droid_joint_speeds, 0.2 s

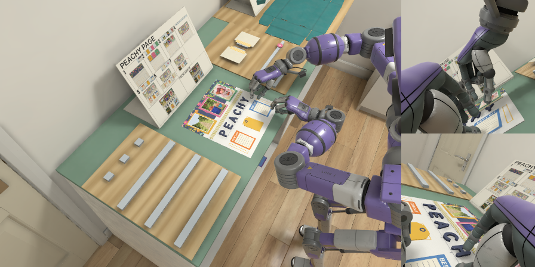R joints 99 72 -82 102 126 -25 -40, 550 -209 44, 18 41 -89, 70 58 41, 10, tips 15 29 124, 16 64 125, 6 43 75, -10 40 66. L joints 92 -8 -103 102 -20 -109 94, 454 -186 36, 70 -6 -71, -71 6 -70, 13, tips 15 -33 125, 24 -60 125, 6 -61 125, -10 -40 66. Torso joints 363. Base. Camera 427 630 947, 23 -52 -82, -91 -41 0

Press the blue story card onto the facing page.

[0.01, 0.00, -0.01, 0.02, -0.03, 0.01, 0.04, 0.89, 0.000, 0.000, 0.000, 0.000, 0.000, 0.000, 0.000, 0.000, 0.000, 0.000, 0.000, 0.000, -0.01, 0.00, 0.01, 0.02, -0.02, -0.01, -0.03, 0.87, 0.000, 0.000, 0.000, 0.000, 0.000, 0.000, 0.000, 0.000, 0.000, 0.000, 0.000, 0.000, 0.000, 0.000, 0.000, 0.00]
